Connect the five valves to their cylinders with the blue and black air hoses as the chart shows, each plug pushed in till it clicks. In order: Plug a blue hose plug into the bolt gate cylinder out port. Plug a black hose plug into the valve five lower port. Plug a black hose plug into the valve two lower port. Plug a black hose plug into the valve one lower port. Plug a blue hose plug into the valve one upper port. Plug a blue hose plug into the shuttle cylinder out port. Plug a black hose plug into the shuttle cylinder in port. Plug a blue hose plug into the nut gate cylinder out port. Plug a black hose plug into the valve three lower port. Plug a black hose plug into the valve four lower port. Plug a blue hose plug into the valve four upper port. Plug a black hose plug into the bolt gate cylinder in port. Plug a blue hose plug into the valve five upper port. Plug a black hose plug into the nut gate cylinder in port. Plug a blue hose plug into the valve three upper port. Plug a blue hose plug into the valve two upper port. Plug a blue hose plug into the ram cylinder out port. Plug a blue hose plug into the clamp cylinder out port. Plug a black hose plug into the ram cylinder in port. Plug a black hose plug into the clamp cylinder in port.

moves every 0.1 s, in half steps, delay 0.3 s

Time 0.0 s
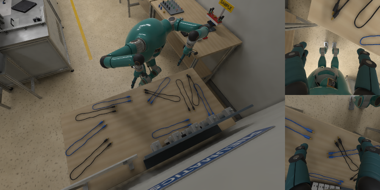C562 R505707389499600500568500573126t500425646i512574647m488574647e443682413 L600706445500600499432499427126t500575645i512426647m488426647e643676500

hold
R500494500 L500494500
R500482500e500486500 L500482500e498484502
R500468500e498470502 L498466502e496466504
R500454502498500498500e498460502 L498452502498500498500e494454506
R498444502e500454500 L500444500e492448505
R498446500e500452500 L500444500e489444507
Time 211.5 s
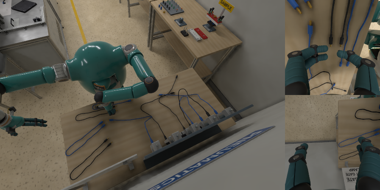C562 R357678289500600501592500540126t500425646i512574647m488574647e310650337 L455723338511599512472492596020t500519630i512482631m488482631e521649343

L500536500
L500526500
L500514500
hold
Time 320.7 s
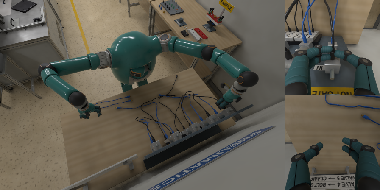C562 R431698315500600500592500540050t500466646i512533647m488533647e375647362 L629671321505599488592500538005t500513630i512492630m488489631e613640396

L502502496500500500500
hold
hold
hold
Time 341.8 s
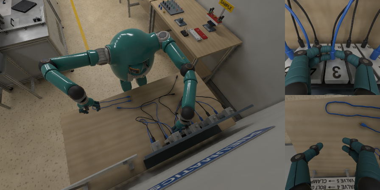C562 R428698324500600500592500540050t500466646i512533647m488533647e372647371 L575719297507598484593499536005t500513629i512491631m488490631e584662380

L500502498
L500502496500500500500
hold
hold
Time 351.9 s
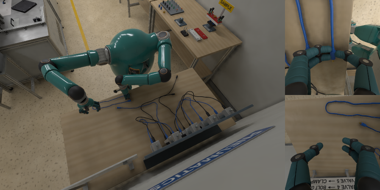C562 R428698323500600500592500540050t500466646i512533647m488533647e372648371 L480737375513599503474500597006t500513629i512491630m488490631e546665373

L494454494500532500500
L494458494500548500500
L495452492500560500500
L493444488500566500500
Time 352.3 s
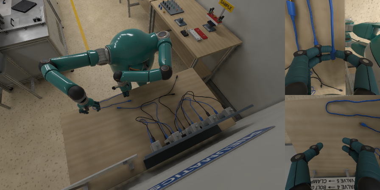C562 R428698323500600500592500540050t500466646i512533647m488533647e372648371 L479725374513599502486500599005t500513629i512491631m488490631e546658373

L489438485498568500500
L489432483498568498500
L487428483500568498500e493458508
L485422481500568500500e495460508
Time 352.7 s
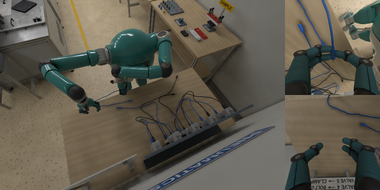C562 R428698323500600500592500540050t500466646i512533647m488533647e372648371 L477715372513599497526500597005t500513629i512491631m488490631e545654373

L485418479500568500500m500513493e497460510
L487416477500568500500
L487416477498570500500
L491420479496568498500e501448516
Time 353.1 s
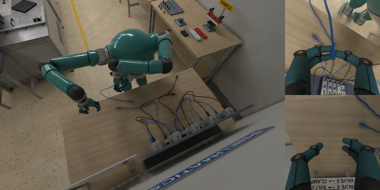C562 R428698323500600500592500540050t500466646i512533647m488533647e372648371 L474697367509599490574500567005t500513629i512491631m488490631e543644375

L493422484492568497500e505438520
L495426488488568497500
L499430492484566499500
L505436492478564503500
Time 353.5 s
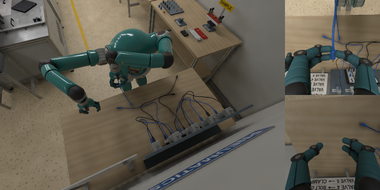C562 R428698323500600500592500540050t500466646i512533647m488533647e372647371 L472681363505599485596500529005t500513629i512491631m488490631e543636378

L506440494472562504500
L508442497469560508500
L510442497469558512500
L514444497469556518500
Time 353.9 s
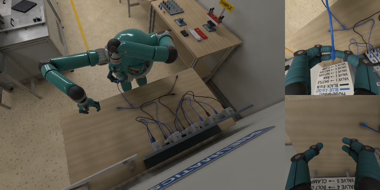C562 R428698323500600500592500540050t500466646i512533647m488533647e372648371 L472667361494596471598501480005t500513629i512491631m488490631e547629380

L516442499468554522500
L520436499466552528500
L524426500468550534500
L530410502469542538500
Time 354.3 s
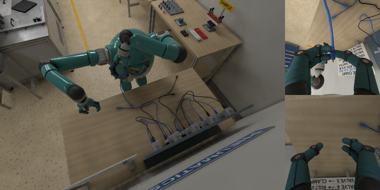C562 R428698323500600500592500540050t500466646i512533647m488533647e372648371 L473654360468585458581501441005t500513629i512491631m488490631e560629381

L538394504469532540500e575542515
L542386507473520538500e561522520
L544384509480510533500
L540388507486504523500
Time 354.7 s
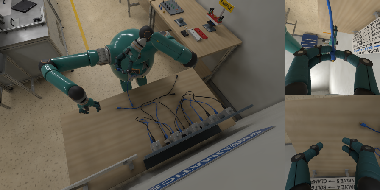C562 R428698323500600500592500540050t500466646i512533647m488533647e372648371 L479632360431558456554500416005t500513629i512491631m488490631e582640383

L534398506493502514500
L528412506497500508500
L526424506
L520440503
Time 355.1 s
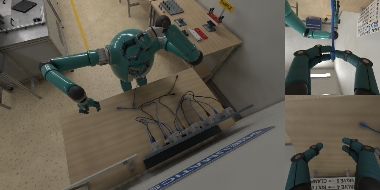C562 R428698323500600500592500540050t500466646i512533647m488533647e372648371 L488608362420539454550500413005t500513629i512491631m488490631e588638387

L516454503
L508472501
hold
hold
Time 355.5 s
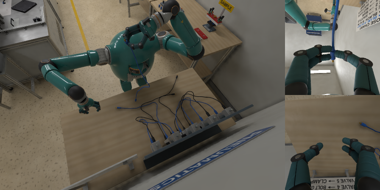C562 R428698324500600500592500540050t500466646i512533647m488533647e372648371 L492595363420538454550500413005t500513629i512491631m488490631e587632389

hold
hold
hold
L516514499498498500500
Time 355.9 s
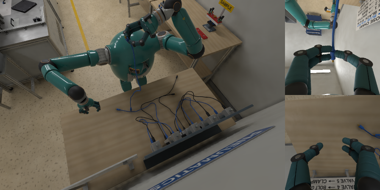C562 R428698323500600500592500540050t500466646i512533647m488533647e372648371 L493593363420538454550500414005t500513629i512491631m488490631e586629390

L536528498498494500500
L554542498500490500500
L566552500502484500500
L580564499500478500500
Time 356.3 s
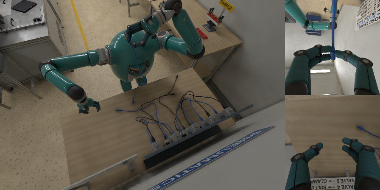C562 R428698323500600500592500540050t500466646i512533647m488533647e372648371 L495595363420538452551500414005t500513629i512491631m488490631e588630390

L590572500500474498500
L596578498504478494500
L598578498511484491500
L598578496517490481500
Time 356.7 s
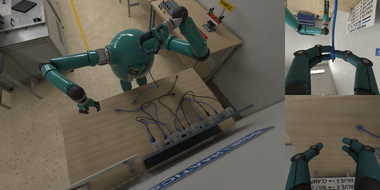C562 R428698323500600500592500540050t500466646i512533647m488533647e372648371 L510607362427537442562500422005t500513629i512491631m488490631e600640395

L597576494524494473500
L593576490532498468500
L589580486536500464500
L582586477532500468500
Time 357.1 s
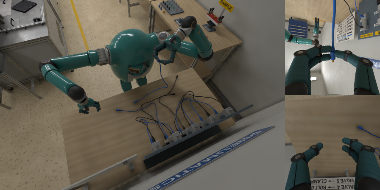C562 R429698323500600500592500540050t500466646i512533647m488533647e372648371 L532624362438549438571500429005t500513629i512491631m488490631e615652406

L576594467524500475500
L569600458515496485500
L559602452509490491500
L548602445507478492500
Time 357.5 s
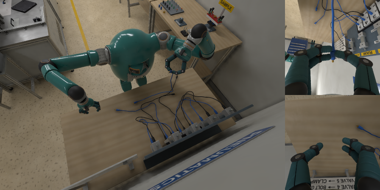C562 R428698323500600500592500540050t500466646i512533647m488533647e372648371 L553645357454576454571500429005t500513629i512492630m488490631e620657413

L538602440509468493500
L530596440513456491500
L528592442517444489500
L526586446519438491500
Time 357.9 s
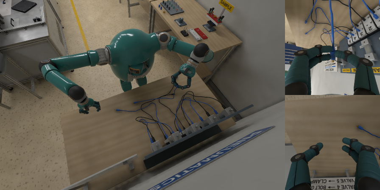C562 R428698324500600500592500540050t500466646i512533647m488533647e372648371 L564667346465581454580501440005t500513629i512492630m488490631e622668417

L525582448520438493500
L526582446520438495500
L526584444522438497500
L528588442526440500500
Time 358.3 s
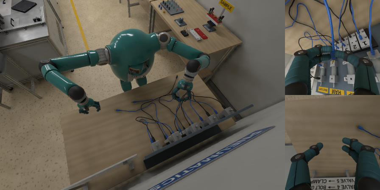C562 R428698323500600500592500540050t500466646i512533647m488533647e372648371 L570685335487588455596501473005t500513629i512492630m488490631e620670413

L530584440526448502500
L528572446524460504500
L525558452518474505500
L523548455510488503500
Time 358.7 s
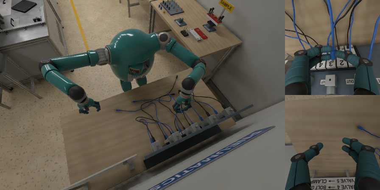C562 R428698323500600500592500540050t500466646i512533647m488533647e372648371 L576703323505596471598501518005t500513629i512492630m488490631e612674402

L521542455
L519528459
L514516467
L507506482
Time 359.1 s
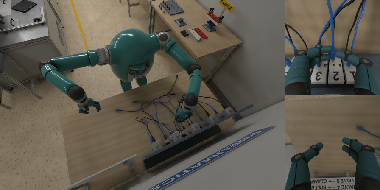C562 R428698323500600500592500540050t500466646i512533647m488533647e372648371 L582716313506598484594500534005t500513629i512492630m488490631e602676393

hold
L500500500
hold
hold
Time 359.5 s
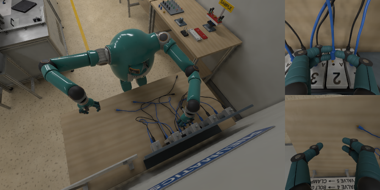C562 R428698323500600500592500540050t500466646i512533647m488533647e372648371 L584719308506598483594500534005t500513629i512492630m488490631e598676389

hold
hold
hold
hold
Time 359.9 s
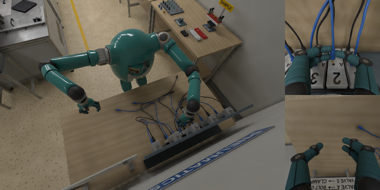C562 R428698323500600500592500540050t500466646i512533647m488533647e372648371 L584719307506598483594500534005t500513629i512492630m488490631e598676389

L500498500500498500500
L502496498500494500500
L502492494500492500500
L503494492500494500500
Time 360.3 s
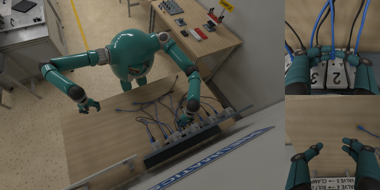C562 R428698323500600500592500540050t500466646i512533647m488533647e372648371 L584719308506598483594500534005t500513629i512492630m488490631e598676389

L503500492
L505504492
L505504492
L503502492
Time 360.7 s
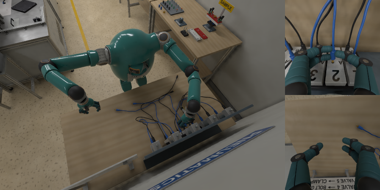C562 R428698323500600500592500540050t500466646i512533647m488533647e372648371 L585718306507598483593500538005t500513629i512492630m488490631e597675388

L503496492
L503492492
L505492490
L505492488
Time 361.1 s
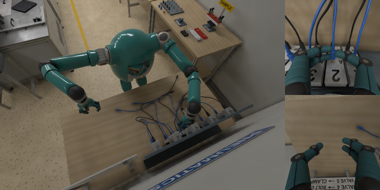C562 R428698323500600500592500540050t500466646i512533647m488533647e372648371 L586719305507598483593500538005t500513629i512492630m488490631e595675387

L505492488t500485490i500511494m500514492
L507494486
L507494484
L509494483
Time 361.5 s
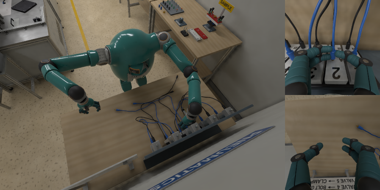C562 R428698324500600500592500540050t500466646i512533647m488533647e372648371 L586718304507599484593500538005t500513630i512492630m488490632e594674386

L509496483
L509496481
L500502498500500500500
hold
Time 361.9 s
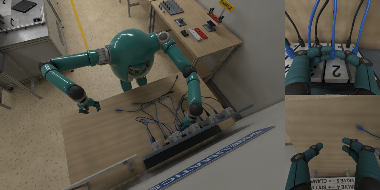C562 R428698324500600500592500540050t500466646i512533647m488533647e372648371 L587718302506599485593500538005t500513630i512492630m488490632e591673384

hold
hold
hold
hold
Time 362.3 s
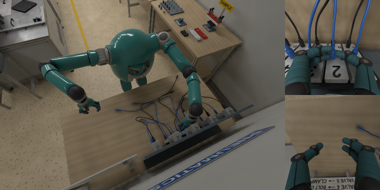C562 R429698323500600500592500540050t500466646i512533647m488533647e372648371 L586718302506599485593500538005t500514630i512492630m488490632e592673385

L500502500
L498504502
L498504504
hold
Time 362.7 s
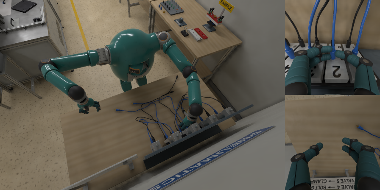C562 R428698324500600500592500540050t500466646i512533647m488533647e372648371 L586718302506599485593500538005t500514630i512492630m488490632e592673384

hold
L500502502502500500500t500484490
L500502500t500490493i500506496m500508494
L500502500502500500500t500500498i500495499m500497498
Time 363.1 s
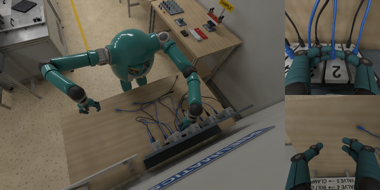C562 R428698323500600500592500540050t500466646i512533647m488533647e372648371 L586718302506599484593500538005t500514630i512492630m488490632e592673385

L498498504t500508499i500489500m500490499
L491482515t500509501i500487501m500489500
L486464531t500509501m500491500
L483444543500506500500t500503500i500496500m500496500
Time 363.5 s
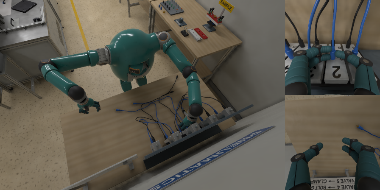C562 R428698324500600500592500540050t500466646i512533647m488533647e372648371 L587718302506599485593500538008t500514629i512490630m488488630e591673384

L479426547500514502500i500499500
L479402539500524502500
L482384527502534500500e510430507
L485374515502544500500e500404502
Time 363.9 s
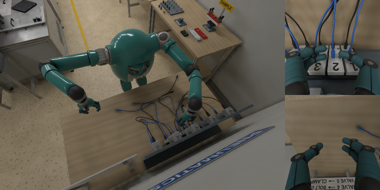C562 R428698323500600500592500540050t500466646i512533647m488533647e372648371 L583709309506599485594500535027t500523629i512479631m488479630e597672388

L487374511502550500500e490398503
L487376517502552502500e487400509
L480384527500556502500e491404519
L467442550500558502500e522444537
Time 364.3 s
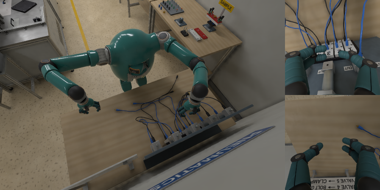C562 R428698323500600500592500540050t500466646i512533647m488533647e372648371 L579682315501599484600500503026t500522629i512479631m488479630e599654390

L451500573500560500500e547490545
L446554585502560500500e557532542
L444572585500560502500
L444582583500560502500
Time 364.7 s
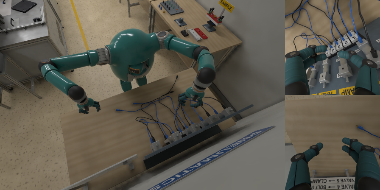C562 R428698323500600500592500540050t500466646i512533647m488533647e372647371 L573667323494599485594500466026t500522629i512479631m488479630e600640394

L446588583502558502500
L444586583502558502500
L444584583502556502500
L446582583502554502500e517542515
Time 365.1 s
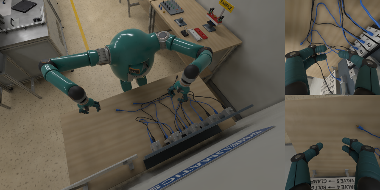C562 R428698323500600500592500540050t500466646i512533647m488533647e372648371 L562682341488599488571500429026t500522629i512479631m488479630e611649403

L446582583502550502500
L449580579500546500500
L451576575500540500500
L456568567502532502500
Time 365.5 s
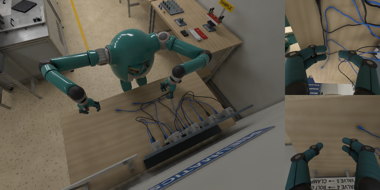C562 R428698323500600500592500540050t500466646i512533647m488533647e372648371 L548702361484599495532501405026t500522629i512479631m488479630e617661407

L460558560502526502500
L467548548500516500500e492542493
L475538538500508500500
L486522523
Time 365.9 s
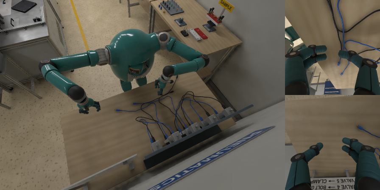C562 R428698323500600500592500540050t500466646i512533647m488533647e372648371 L539717376483599500507501400026t500522629i512479631m488479630e616670407

hold
hold
hold
B500499500
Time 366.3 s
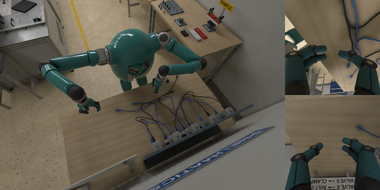C562 R428698323500600500592500540050t500466646i512533647m488533647e372648371 L535722381483599500504501400026t500522629i512479631m488479630e615675406

B501495500
B502489500
B502483500
B503478500
B504473500
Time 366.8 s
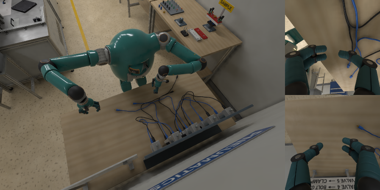C562 R427698323500600500592500540050t500466646i512533647m488533647e370648370 L534722380483599500504501400026t500522629i512479631m488479630e613675405

B505469500
B505467500
B505465500
L498500500 B505464500
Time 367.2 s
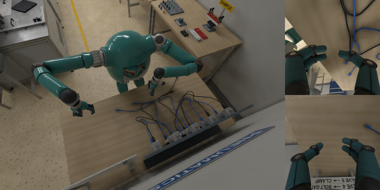C562 R417698317500600500592500540050t500466646i512533647m488533647e360648364 L524722374483599500504501400026t500522629i512479631m488479630e604675399

B506464500
B506465500
B505467500
B504470500
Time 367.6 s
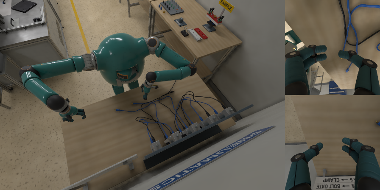C562 R406698309500600500592500540050t500466646i512533647m488533647e350648358 L512722367483599500504501400026t500522629i512479631m488479630e594675393

B504474500
B503478499
B503484499
B502489500
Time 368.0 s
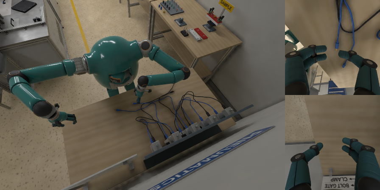C562 R394698302500600500592500540050t500466646i512533647m488533647e338648350 L500722359483599500504501400026t500522629i512479631m488479630e582675385

hold
hold
R502498502
hold
